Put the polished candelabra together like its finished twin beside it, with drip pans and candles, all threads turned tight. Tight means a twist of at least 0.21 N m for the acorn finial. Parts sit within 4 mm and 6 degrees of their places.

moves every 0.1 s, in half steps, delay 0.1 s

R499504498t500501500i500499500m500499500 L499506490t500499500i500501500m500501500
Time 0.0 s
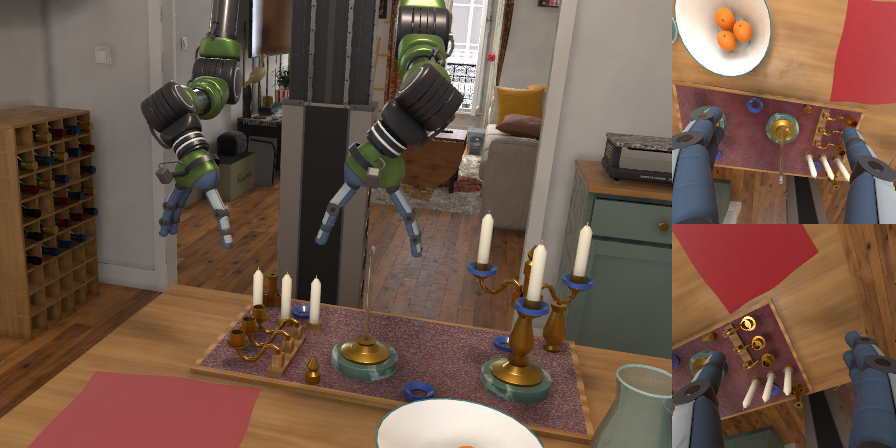C518 R438604541502600491416506553126t500425646i512574647m488574647e429546638 L514587496500600497401500517126t500575645i512426647m488426647e536513575

R496488498t500509500i500491500m500491500 L505504506495506497500t500491500i500509500m500509500
R492464499497502500500t500512500i500488500m500488500 L520500533485516492500t500488500i500512500m500512500
R475436508493506501500t500511500i500489500m500489500 L536496564474528485500t500489500i500511500m500511500
R456420522488510502500t500510499i500490499m500490499 L548492588462538480500t500489500i500511500m500511500
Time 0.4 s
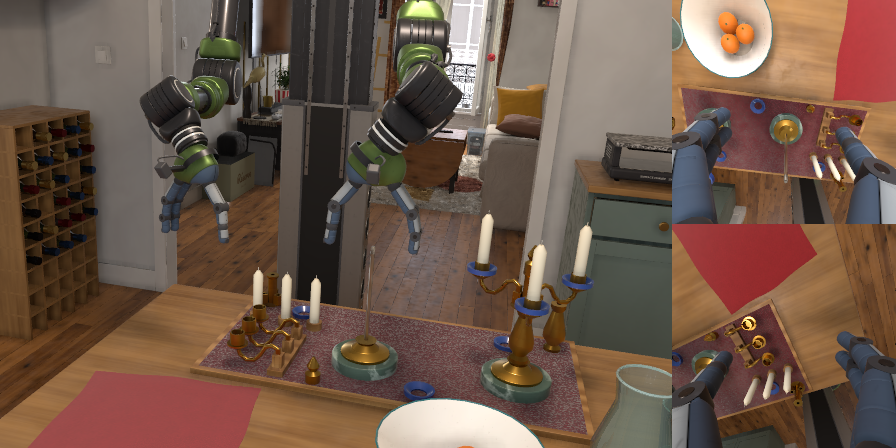C518 R436599541501599489416507554109t500436646i512562647m488562647e429546639 L516587500503599490403505524109t500564646i512438647m488438647e536524584

R436412533484512503500t500511500i500489500m500489500 L555488602457548474500t500489500i500511500m500511500
R420408539483514504500t500511500i500489500m500489500 L557488607454554471500t500489500i500511500m500511500
R412406541481516506500t500512500i500488500m500488500 L557488604456558467500t500489500i500511500m500511500
R409406541481516506500t500511500i500489500m500489500 L556490597456560464500t500489500i500511500m500511500
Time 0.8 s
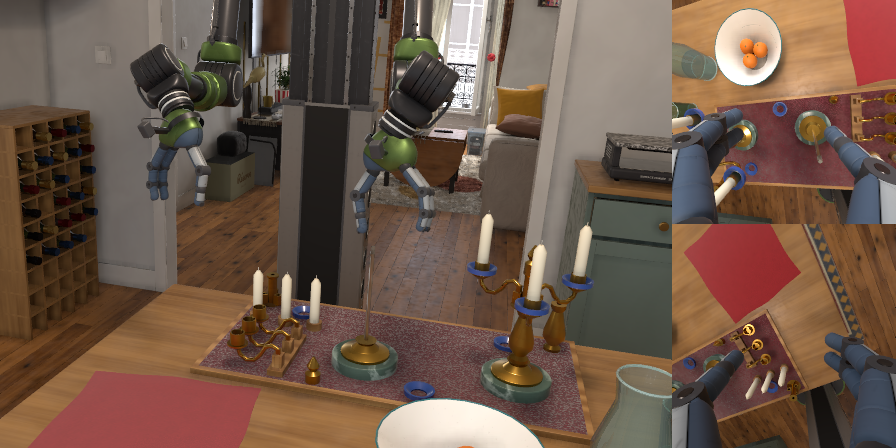C518 R425583547498598479420511559083t500450646i512549647m488549647e427549648 L526584516510592463416528546083t500551646i512450647m488450647e538542610

R410408540481516506500t500511500i500489500m500489500 L556492591462562461500t500489500i500511500m500511500
R413410540483514504500t500511500i500488500m500488500 L560492586465562459500t500489500i500511500m500511500
R422418538485512504500t500503500i500497500m500497500 L564494582469564458500t500489500i500512500m500512500
R434432530490508503500t500512498i500491499m500491499 L569496578475564455500t500494499i500505499m500505499
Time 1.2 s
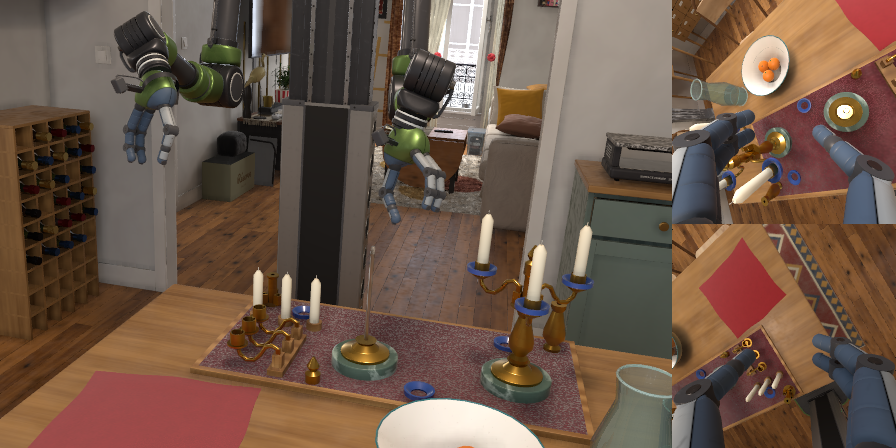C518 R410567554494595469425516564059t500461646i512537647m488537647e426550654 L536582531512579439445556562057t500538646i512464647m488464647e540550634

R453454522494506502500t500502500i500498500m500498500 L572498573480566454500i500503500m500503500
Rt500511498i500491499m500491499 L577500566485566452500t500494499i500505499m500505499
R488492502t500499500i500499500m500499500 L583502558493566451500t500486497i500511498m500511498
L588504551500566450500t500497500i500503500m500503500
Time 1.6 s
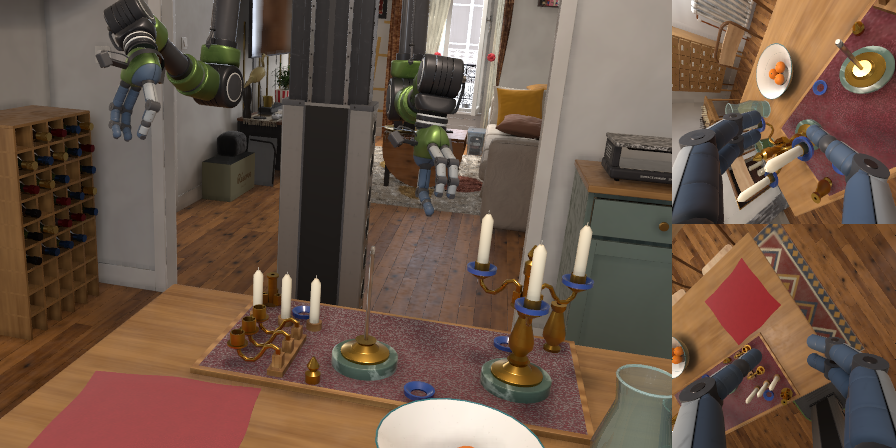C518 R405561557492594467427517566045t500469645i512531646m488531646e426550655 L549581542506569428487572568042t500529644i512471646m488471646e540551650

R499504496500500500500t500496501 L594506543505566451500t500503501i500498501m500498501
Ri500502500m500502500 L598506538511564448500
L602508531518562450500
L609510523525562450500
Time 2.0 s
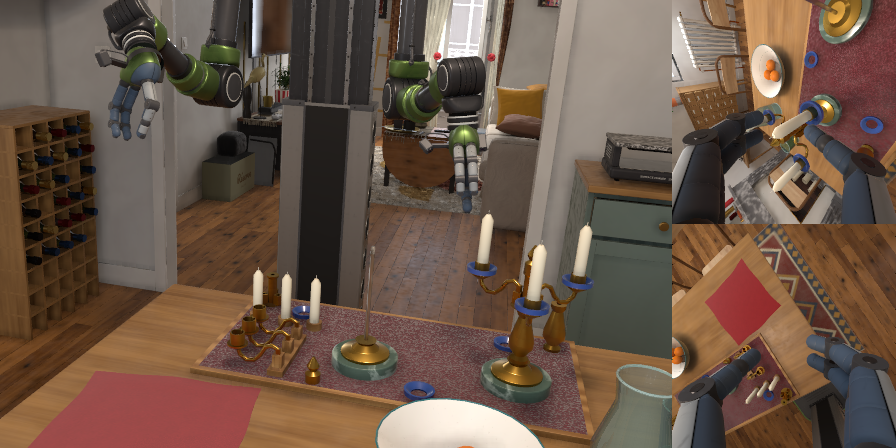C518 R405561557492594467427517566051t500465645i512533646m488533646e426550655 L564581549499572430532566568045t500532645i512469647m488469647e539551654

L614512516532558452500
R499504496 L618514512539556454500
L623514509546552456500
L628514509554550459500
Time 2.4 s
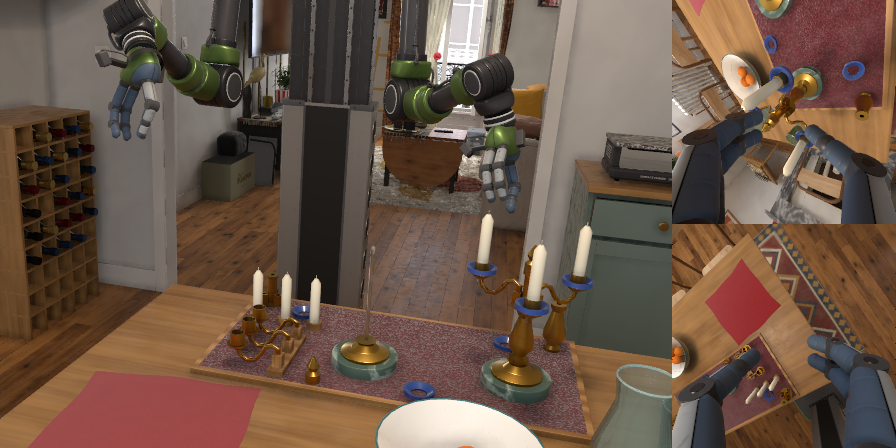C518 R405561557492594467427517566051t500465645i512533646m488533646e425550655 L583583552499584446568540561046t500532645i512469647m488469647e542551646

L633514508557544462500
L633514508558538469500
L621514507552530474500
L603512504543524482500
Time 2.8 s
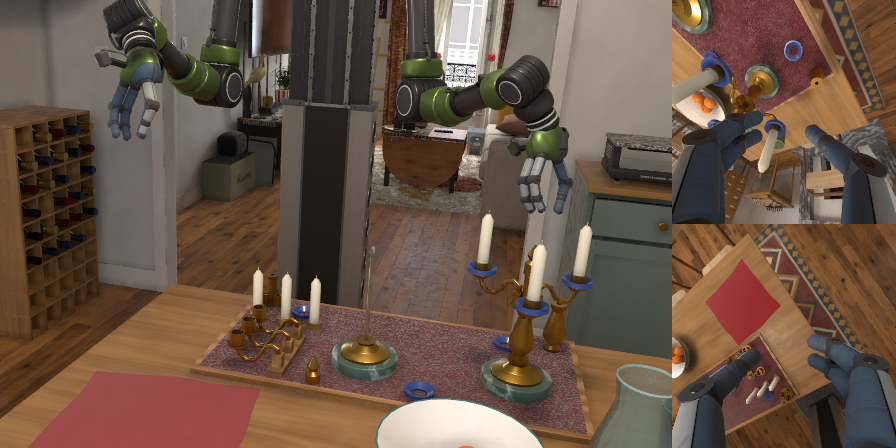C518 R405561557492594467427517566051t500465645i512533646m488533646e425550655 L605585555506596474586508551046t500532645i512469647m488469647e549549632

L574508503529516488500
L541506499
hold
hold
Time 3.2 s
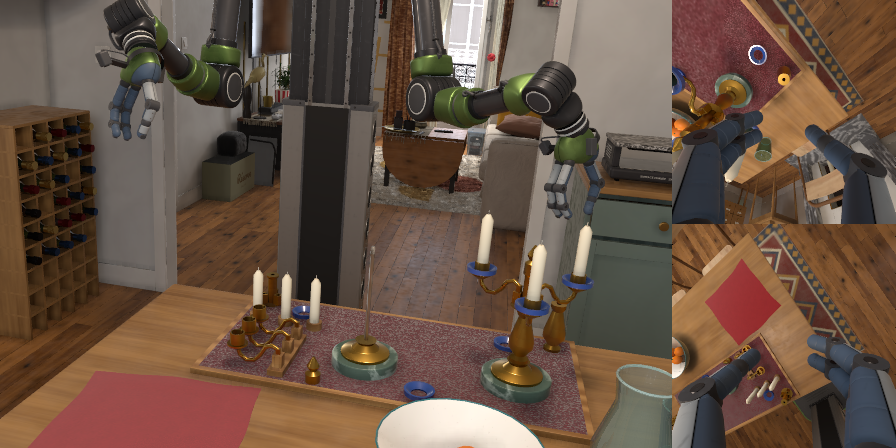C518 R405561557492594467427517566051t500465645i512533646m488533646e426550655 L615586556510599486589498545046t500532645i512469647m488469647e552547627

hold
hold
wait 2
L499504496
R498506494 L498506494
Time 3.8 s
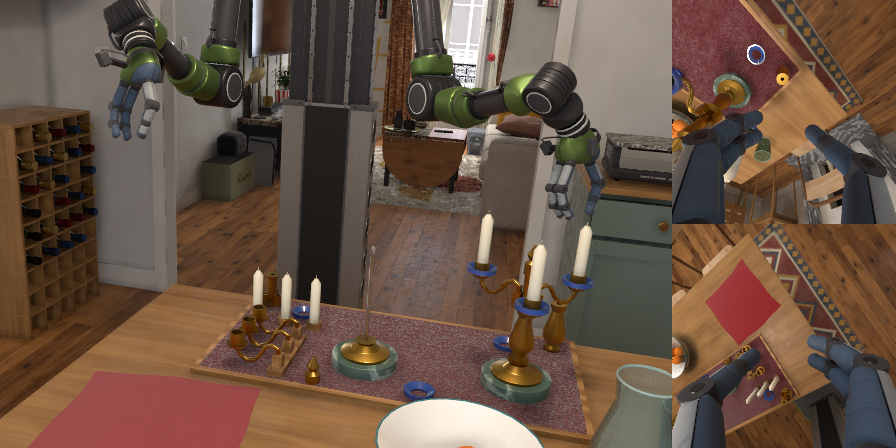C518 R405561557492594467427517566051t500465645i512533646m488533646e426550655 L615586556510598486589497545046t500532645i512469647m488469647e552547627

R496508493
L498506494
hold
R497504497 L499504496
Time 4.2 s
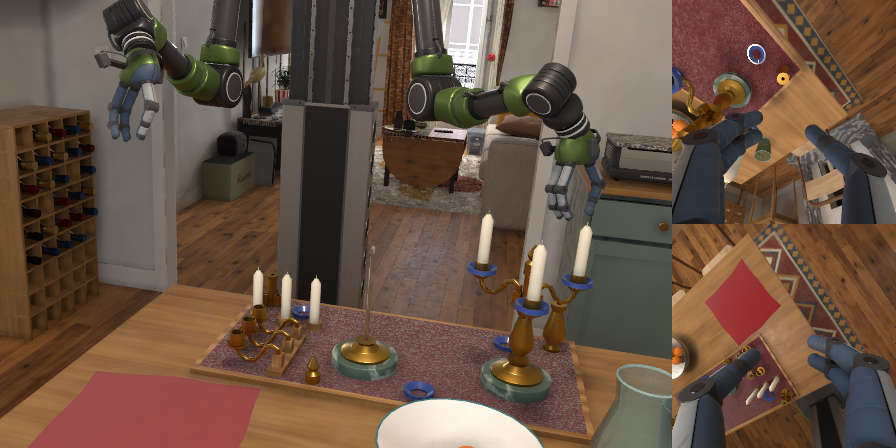C518 R404561556492594467427517566051t500465645i512533646m488533646e425550655 L614586555510598486589497545046t500532645i512469647m488469647e552547627

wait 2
R499506498 L500506497
R497516497e507516520 L500514497e496516517
R497530497e507530520 L500528497e496532517
R497546497e507546520 L497544497e496548517
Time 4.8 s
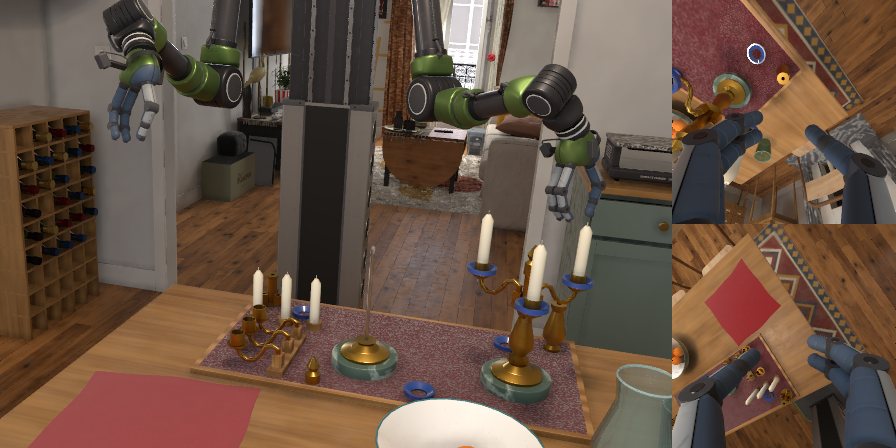C518 R404563557492594467427517566051t500465645i512533646m488533646e425551655 L615588555510598486589497545046t500532645i512469647m488469647e553549627

R499560496e508554522 L497558497e494556518
R499568496e509558523 L497568497e494560518
R499568496e509558523 L500566497e494560518
R497562497e508558522 L500562497e494560518
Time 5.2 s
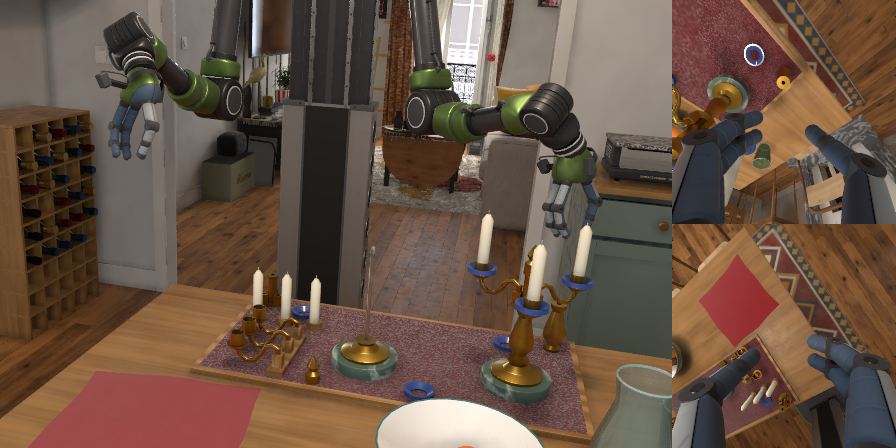C518 R404573556492594467427517566051t500465645i512533646m488533646e426560655 L614598555510598486589497545046t500532645i512469647m488469647e552557627

R497558497e507558520 L500558497e496560517
R497558497e507558520 L499558498e495560515
R497558497e507558520 L499558498e495560515
R497558497e507558518 L499558498e495560515
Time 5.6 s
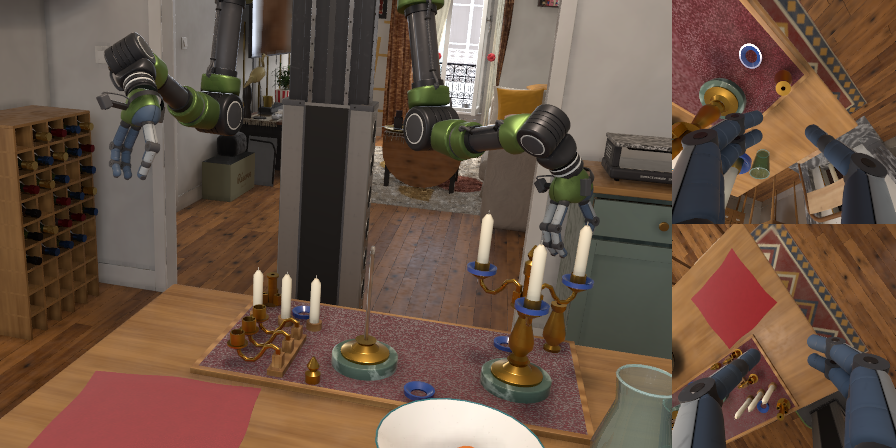C518 R404582557492594467427517566051t500465645i512533646m488533646e426569656 L615607555510598486589497545046t500532645i512469647m488469647e552566627

R499560498e508558519 L499558496e495560515
R499558498e507558518 L499556496e495560515
R499558498e507558518 L499558496e495560515
R497558497e506558516 L500556497e495560515
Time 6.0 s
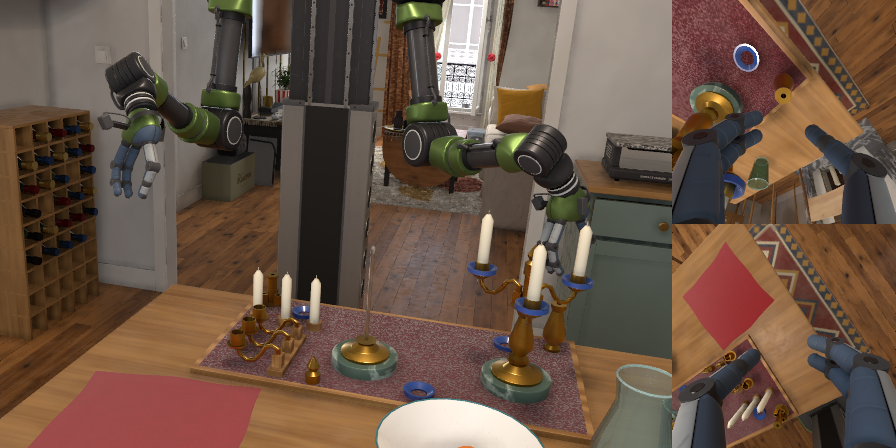C518 R404591557492594467427517566051t500465645i512533646m488533646e426578656 L614616555510598486589497545046t500532645i512469647m488469647e552575627

R499558496e506558516 L499556498e495560515
R499550496e504558515 L499550498e496560514
R499538496e505550512 L499538498e496552514
R497524497 L500524497
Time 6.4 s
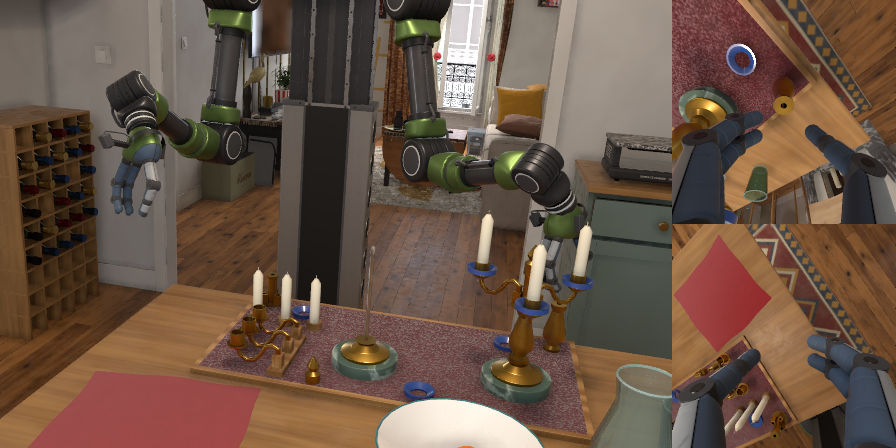C518 R404599556492594467427517566051t500465645i512533646m488533646e426587655 L614624555510598486589497545046t500532645i512469647m488469647e552584627

hold
hold
R499506498
hold
hold
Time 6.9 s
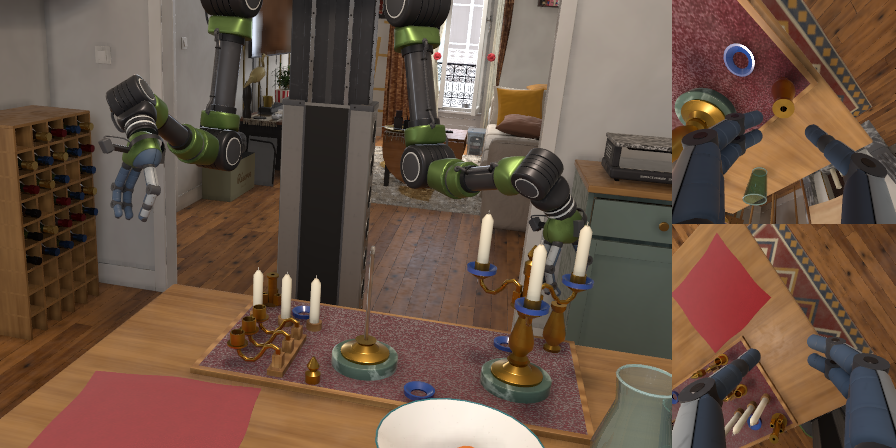C518 R404600556492594467427517566051t500465645i512533646m488533646e426588655 L615625555510598486589497545046t500532645i512469647m488469647e552586627

L498524504t500496500i500504500m500504500
L499544511t500495499i500504499m500504499
L498558513t500497500i500503500m500503500
L498558507t500494499i500505499m500505499
L498542501t500501500i500500501m500500501
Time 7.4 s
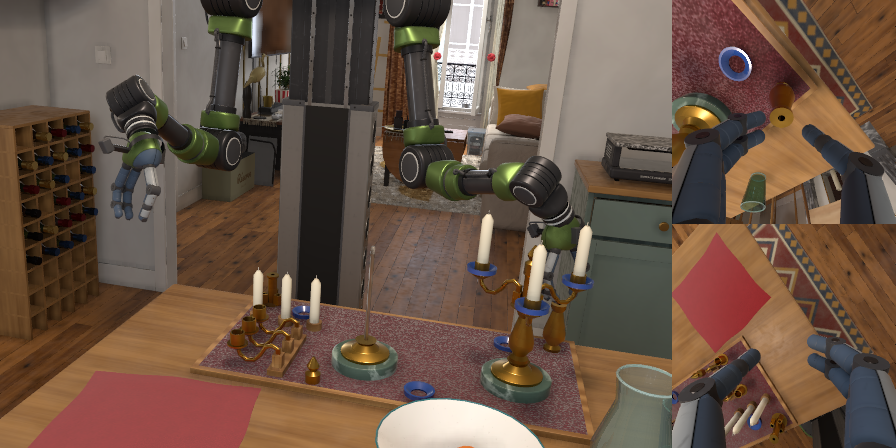C518 R404600556492594467427517566051t500465645i512533646m488533646e426588655 L615631557510598486589497545039t500528645i512472646m488472646e551587629

L499526498t500501500
Li500499500m500499500
hold
hold
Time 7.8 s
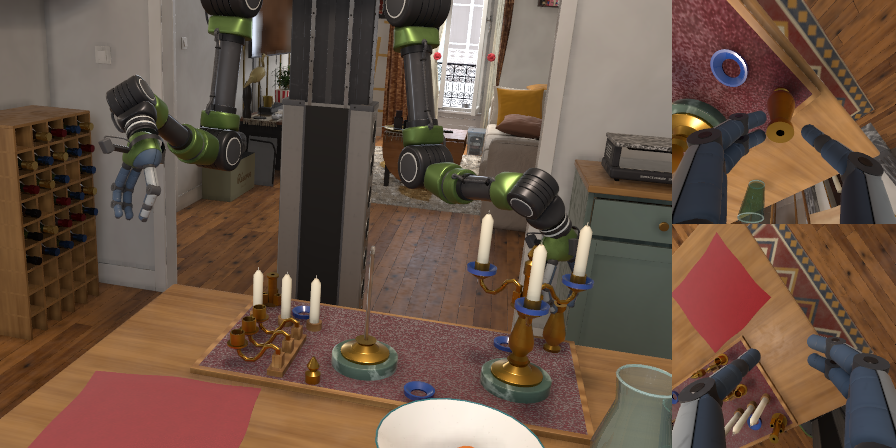C518 R404600556492594467427517566051t500465645i512533646m488533646e426588655 L614635557510598486589497545038t500528645i512473647m488473647e551587629

hold
hold
hold
L500502500
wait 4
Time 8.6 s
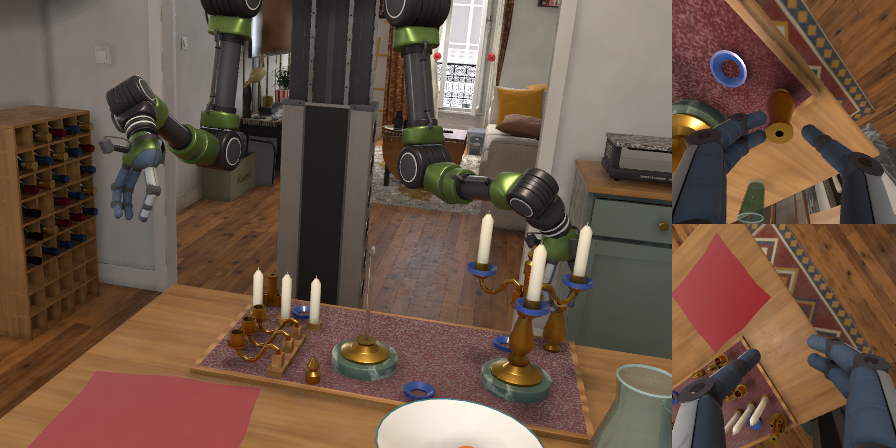C518 R404600556492594467427517566051t500465645i512533646m488533646e426588655 L615635557510598486589497545038t500528645i512473646m488473646e551587630

Lt500496500i500504500m500504500
hold
Li500504500m500504500
Lt500496500i500504500m500504500
Li500504500m500499500
Lt500496500i500504500m500499500
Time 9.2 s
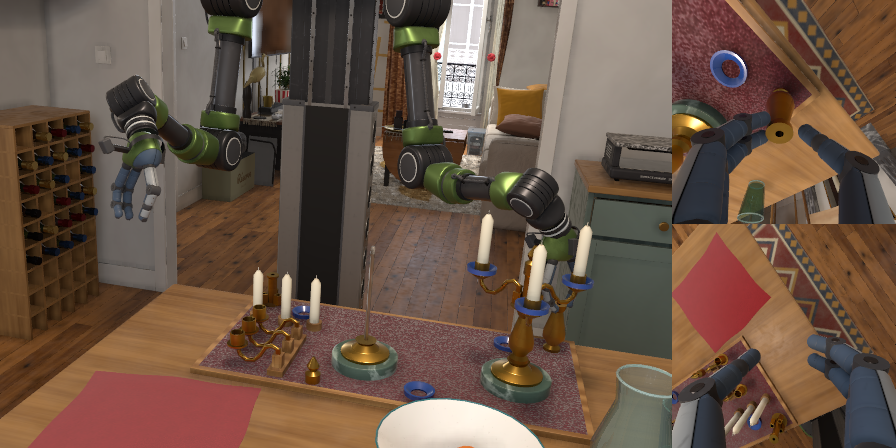C518 R404600556492594467427517566051t500465645i512533646m488533646e426588655 L614635557510598486589497545028t500523645i512478646m488477646e551587630

Lt500496500i500505500
Li500499500
Lt500496500i500499500
Lt500496499i500504499m500504499
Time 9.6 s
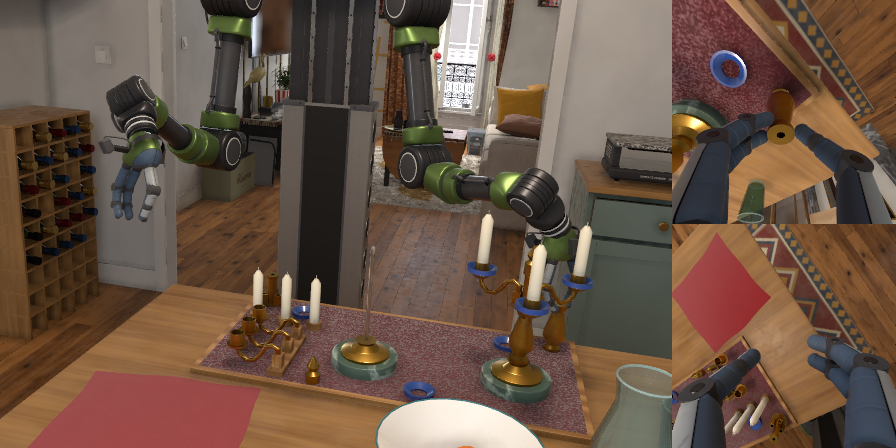C518 R404600556492594467427517566051t500465645i512533646m488533646e426588655 L615635557510598486589497545024t500519645i512480647m488476647e551587630

Lt500493497i500509498m500508498
hold
L499490496t500492497i500509498m500508498
L499468496t500490496i500508497m500510497
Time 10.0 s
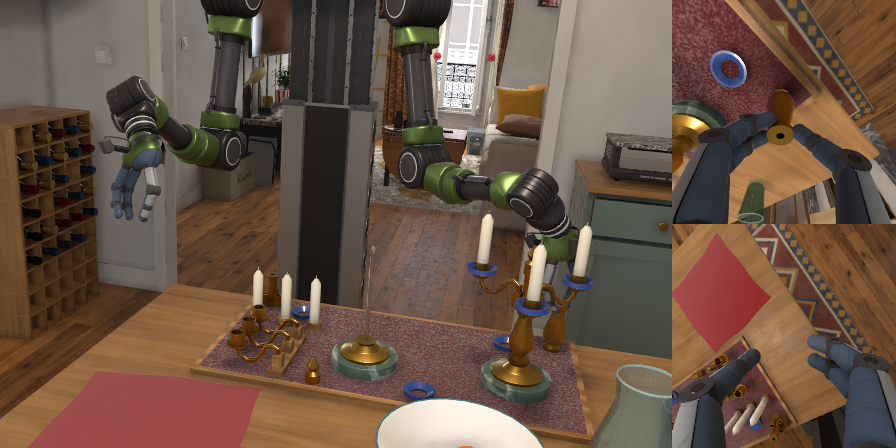C518 R404600556492594467427517566051t500465645i512533646m488533646e426588655 L615635557510598486589497545019t500517644i512483646m488478646e551587630

L499442496499502498500t500488495i500508497m500511497
L496426498499506498500t500486494i500508497m500514496
L486414499496510498500t500485494i500509497m500516495
L472408501494518500500t500484493i500510496m500518494
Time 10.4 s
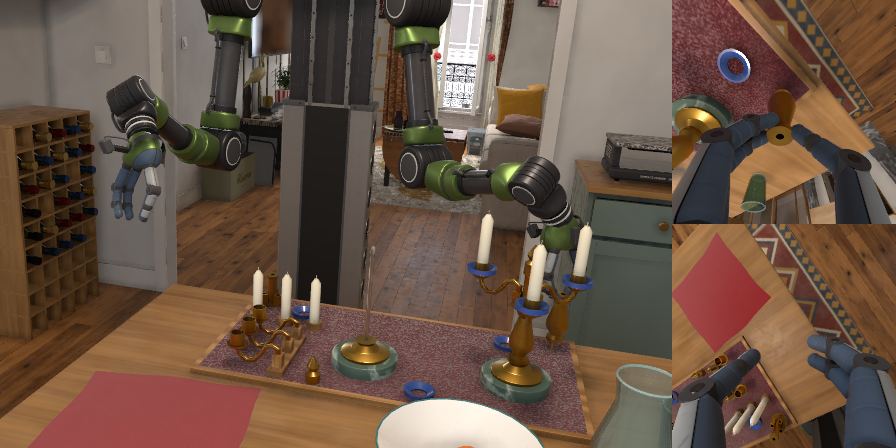C518 R404600556492594467427517566051t500465645i512533646m488533646e426588655 L614626557510598485590497543016t500515643i512486645m488477646e551587630

L449410502493524498500m500519493
L420416502490532498500t500484493i500509497m500520493
L396426504489536496500i500507498
L379434503488542495500
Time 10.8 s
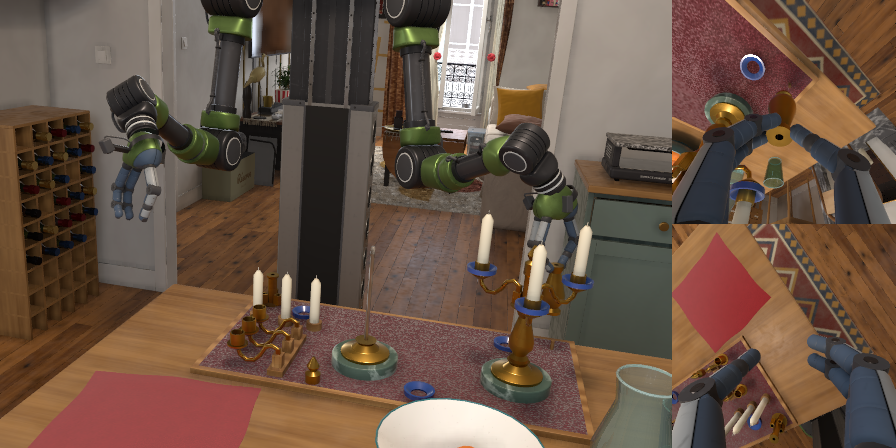C518 R405600556492594467427517566051t500465645i512533646m488533646e426588655 L605611558509597479595498530014t500514643i512489644m488477647e547588635

L371438502486546493500
L366442503486550493500
L368442502489550493500
L367442498494552492500
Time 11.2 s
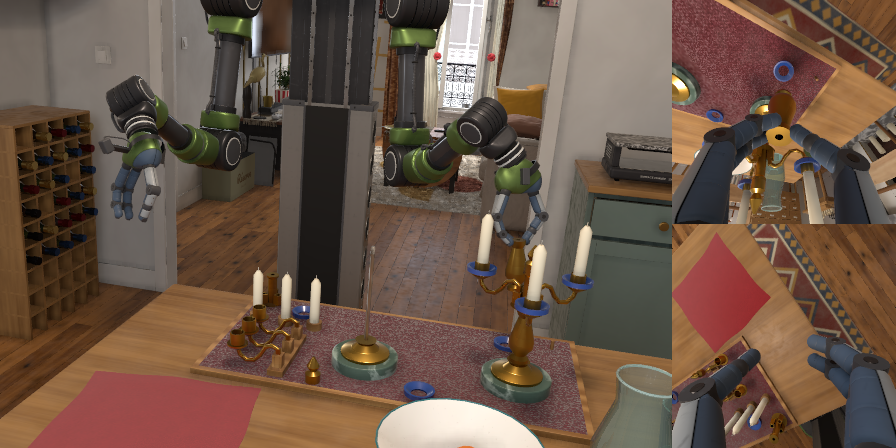C518 R404600556492594467427517566051t500465645i512533646m488533646e426588655 L584600558506595470600495505014t500514643i512489645m488477647e541590645

L368442489496552493500
L368442481499552493500m500521492
L369442469502552493500
L373442458505552493500
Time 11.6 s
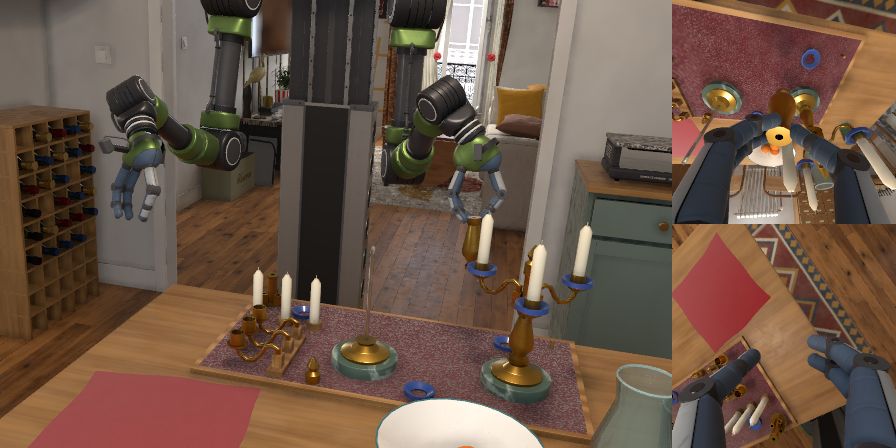C518 R404600557492594467427517566051t500465645i512533646m488533646e426588655 L563590557502594467597490476014t500514643i512489645m488477647e540590646

L377444447509550495500
L380444436510548497500
L383444427513548497500
L386446418514546498500
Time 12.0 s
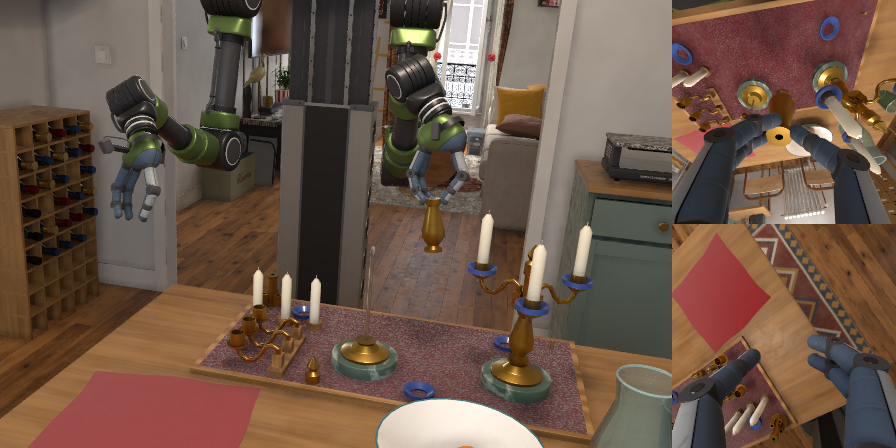C518 R404600556492594467427517566051t500465645i512533646m488533646e426588655 L542581549497596472586488450014t500514643i512489645m488477647e537588631

L391446414516542500500
L392446413516540500500
L400458417514534501500
L412478428511528501500
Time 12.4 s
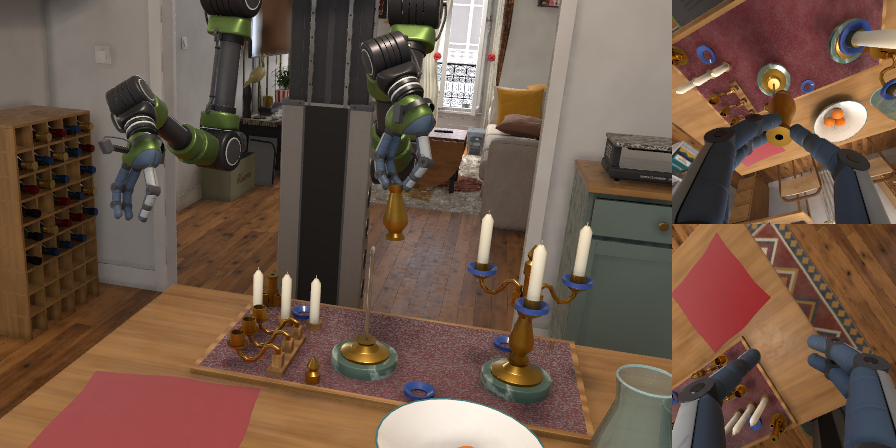C518 R404600556492594467427517566051t500465645i512533646m488533646e426588655 L524572536492598482571493430014t500514643i512489645m488477647e530581611

L435504445508522501500
L460526466507516502500
L482532481t500485494i500505498m500522491
L494526492
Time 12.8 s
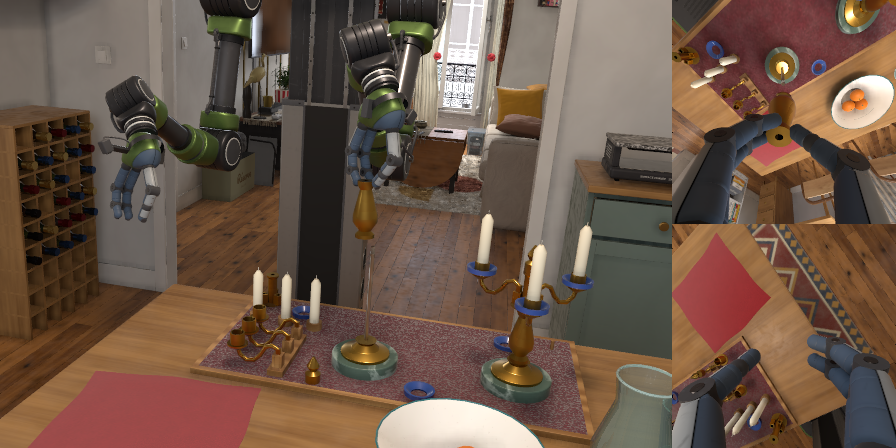C518 R404600556492594467427517566051t500465645i512533646m488533646e426588655 L514572528490599489562497421014t500514643i512489645m488477647e527577606

L499514496
hold
hold
hold
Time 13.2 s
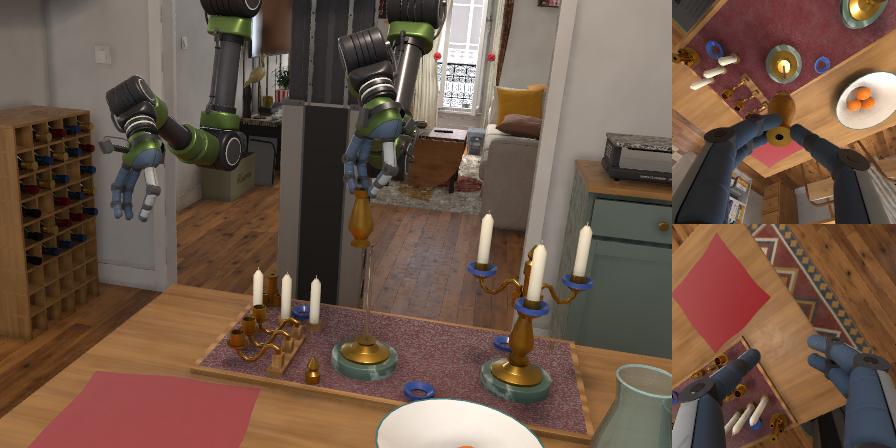C518 R404600557492594467427517566051t500465645i512533646m488533646e426588655 L513575528489599489561498421014t500514643i512489645m488477646e527578607

L514502507
L528504518
L535508523
L532510520
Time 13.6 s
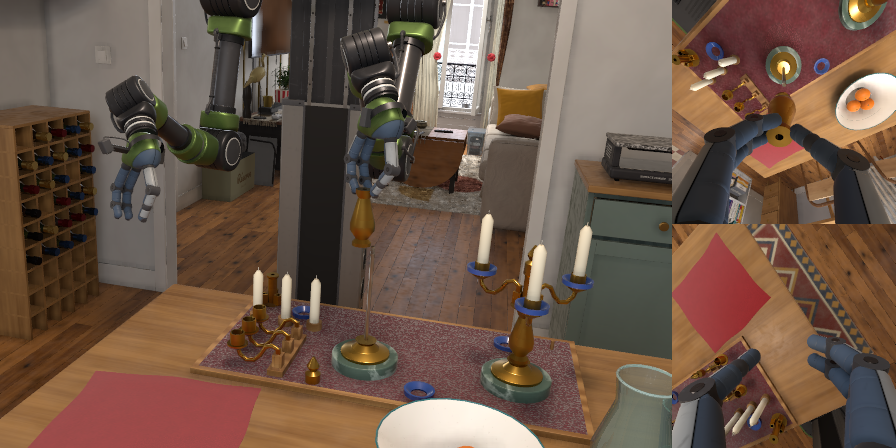C518 R404600556492594467427517566051t500465645i512533646m488533646e426588655 L516575529489599489561498421014t500514643i512489645m488477646e528579609

L520514512
L511514504
L502516499
L500514497
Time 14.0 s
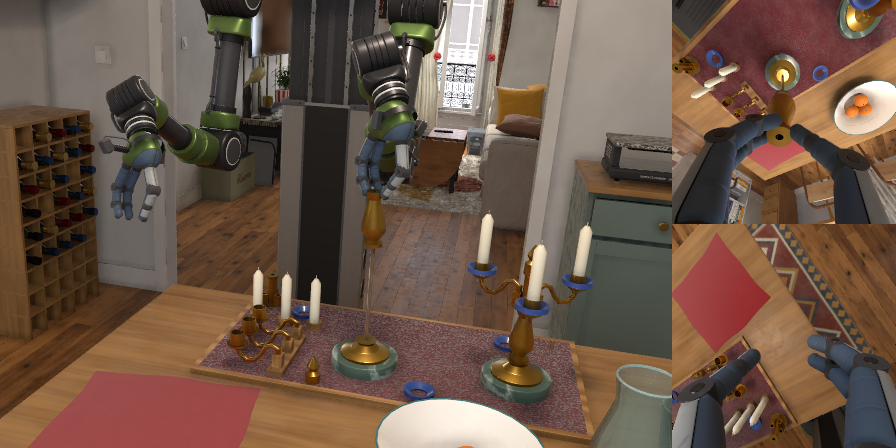C518 R404600557492594467427517566051t500465645i512533646m488533646e426588655 L519576532489599489561498421014t500514643i512489645m488477646e530580611

L500514497i500504499m500522491
hold
hold
hold
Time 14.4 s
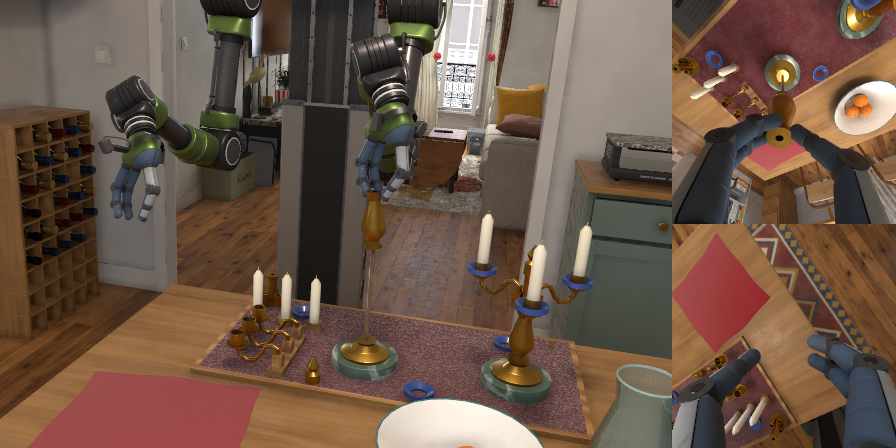C518 R404600557492594467427517566051t500465645i512533646m488533646e426588655 L519577532489599488561498421013t500514643i512490644m488478646e530581611

L499498496
L499488496
L499486496
hold
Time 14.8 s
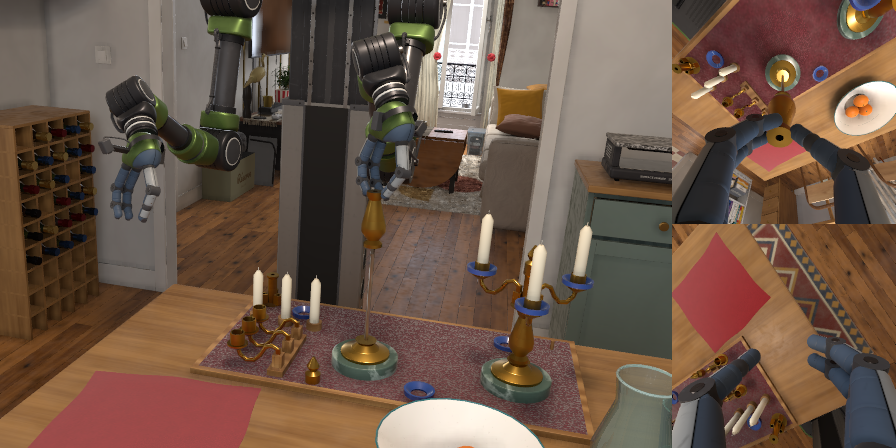C518 R404600556492594467427517566051t500465645i512533646m488533646e426589655 L519576532489599489561498421014t500514644i512490645m488478646e530580610

hold
hold
Li500502499
hold
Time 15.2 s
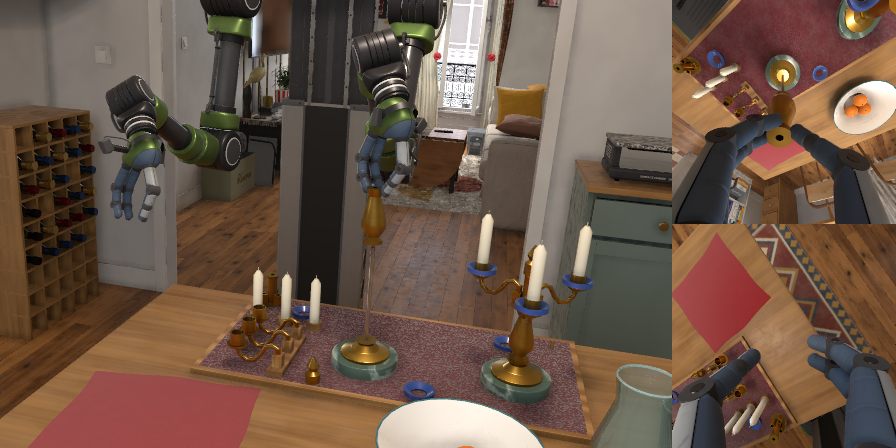C518 R404600557492594467427517566051t500465645i512533646m488533646e426588655 L519575532489599489561498421014t500514644i512490645m488478646e530580610

L500506497
L503510497
L502514499
L502514499
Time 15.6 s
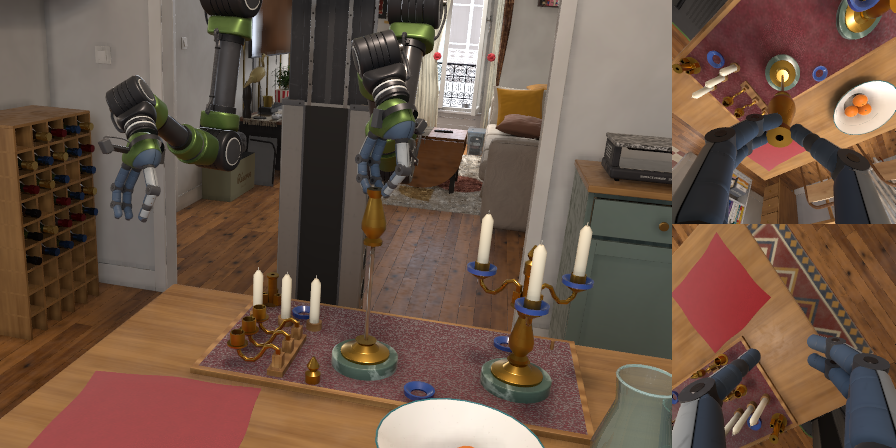C518 R404600556492594467427517566051t500465645i512533646m488533646e426588655 L519576532489599489561498421014t500514644i512489645m488478646e530580610

L502514499
L500516497
L500514497
hold
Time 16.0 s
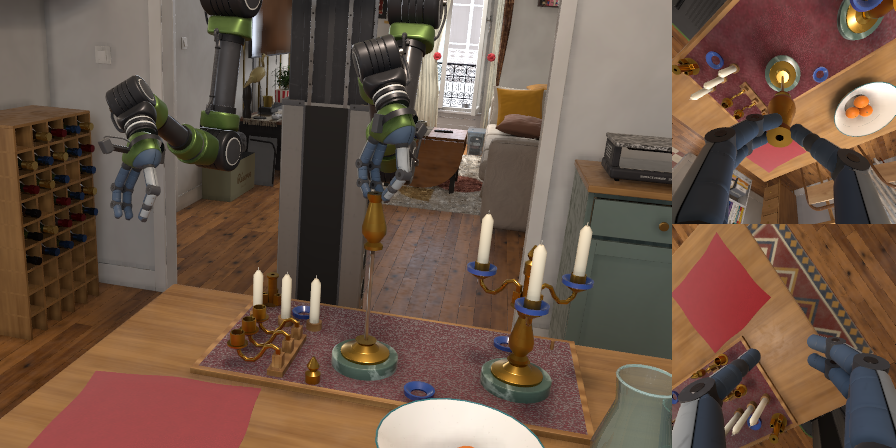C518 R404600556492594467427517566051t500465645i512533646m488533646e426588655 L520578532489599489561498421014t500514644i512489645m488478646e530581612

hold
hold
hold
L502514496500500503500
L503530495501500504500i500502500m500523491
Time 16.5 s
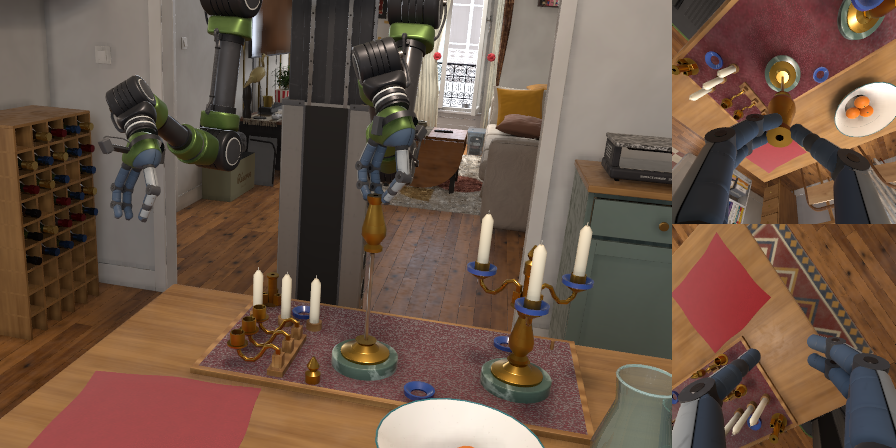C518 R404600556492594467427517566051t500465645i512533646m488533646e426588655 L520579532489599489561498421014t500514644i512489645m488478646e531581612

L505546493502500506500
L503556495
L502562496
L500566497
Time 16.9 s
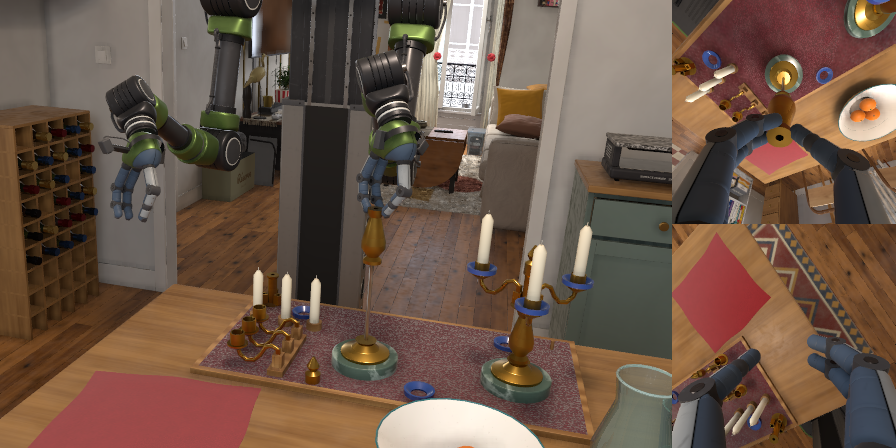C518 R404600556492594467427517566051t500465645i512533646m488533646e426588655 L520587532487599490561500421014t500515644i512489645m488478646e532583616

L500570497
L500570497
L500570497
L499570496
